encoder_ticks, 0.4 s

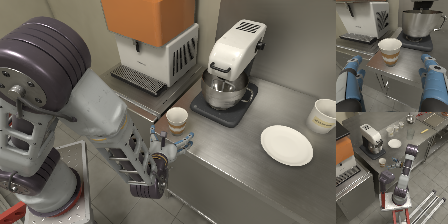R joints 27 28 140 -88 -67 102, 711 30 119, 53 76 -38, 83 -56 1, 126, tips 18 -74 147, 18 74 147, -18 74 147, -18 -74 147. Torso joints 439. Base. Camera 572 -400 733, 20 66 -73, 94 -33 -4
2361,2366,3644,1049,1287,3210,126,18,-74,147,18,74,147,-18,74,147,-18,-74,147,439,0,0,2048

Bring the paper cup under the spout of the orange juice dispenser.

2340,2403,3642,1091,1255,3169,123,18,-69,147,18,69,147,-18,69,147,-18,-69,147,439,0,0,2048
